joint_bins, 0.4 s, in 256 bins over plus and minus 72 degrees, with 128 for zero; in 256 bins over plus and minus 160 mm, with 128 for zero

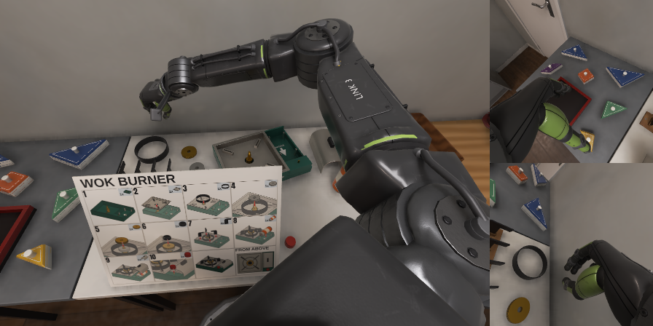R joints 98 34 -113 80 62 -31 31, 673 -152 192, 31 -11 -95, 81 55 20, 12, tips 16 34 123, 23 61 125, 6 62 124, -10 40 65, -21 39 59. L joints 74 41 -35 72 55 -97 52, 615 331 321, -4 -41 -91, -84 -48 25, 96, tips 15 12 123, 21 -106 124, 4 -106 125, -13 -107 122, -28 -104 102. Torso joints 473. Base. Head -36 51. Camera 87 -44 615, 51 -37 -78, -59 -81 0

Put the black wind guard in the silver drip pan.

111 107 126 93 156 134 86 60 128 125 129 129 130 129 128 131 129 128 128 128 128 128 128 128 128 128 128 128 128 128 255 128 128 128 128 128 128 128 128 128 128 128 128 128 128 128 128 128 128 128 128 128
